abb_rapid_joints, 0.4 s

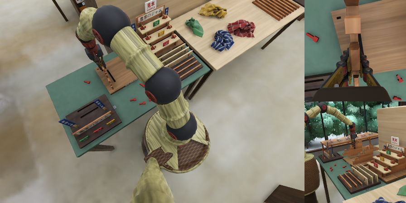R joints -11 34 25 71 1 51 18, 705 132 124, -1 1 -100, -14 -99 -1, 11. Torso joints 244. Base. Camera 27 161 907, 29 -21 -93, -57 -82 0
MoveAbsJ [-10.8,34.1,24.9,70.6,0.8,50.6,18.3], vmax, fine, tool0;
g_MoveTo 11.4;
Set_torso [243.9];
Set_base [0.0,0.0,0.0];

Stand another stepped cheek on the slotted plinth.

MoveAbsJ [-9.1,36.6,24.4,68.3,-0.1,50.3,9.1], vmax, fine, tool0;
g_MoveTo 0.0;
